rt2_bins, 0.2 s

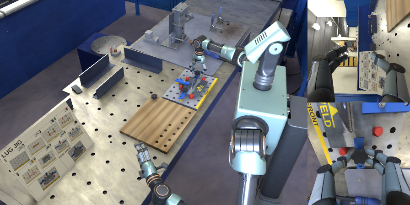R 396 -690 71, 0 1 -100, 97 -23 -1, 33, tips 0 -26 145, 12 25 146, -12 23 146. L 500 199 256, 65 -76 2, 5 2 -100, 55, tips 0 37 145, 12 -35 146, -12 -35 146. Base. Camera 168 953 1283, 24 -70 -67, -96 -29 -3

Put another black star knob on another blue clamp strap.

0 128 128 128 128 128 128 175 128 125 128 128 131 128 128 131 128 128 128 128 128 128 128 143 128 128 128 128 128 128 128 128 128 128 128 128
